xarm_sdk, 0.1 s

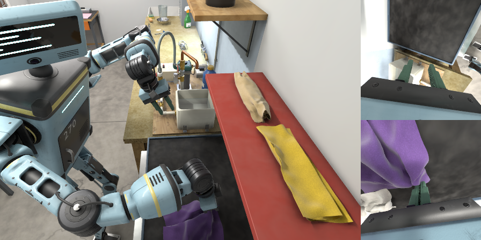R 680 -247 34, 34 6 -94, -16 99 0, 2. L 475 51 213, 41 6 -91, -90 -14 -42, 40. Base. Camera 590 -599 746, -6 74 -67, 100 9 0
right.set_servo_cartesian([680.4, -246.8, 34.3, 179.9, 20.4, -171.0])
right.set_gripper_position(17)
left.set_servo_cartesian([475.4, 51.1, 213.5, -155.3, 0.1, -81.4])
left.set_gripper_position(312)
base.move(0.0, 0.0, 0.0)

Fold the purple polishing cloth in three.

right.set_servo_cartesian([687.6, -224.2, 33.7, 180.0, 21.3, -171.0])
right.set_gripper_position(36)
left.set_servo_cartesian([475.5, 51.1, 213.2, -155.4, 0.1, -81.4])
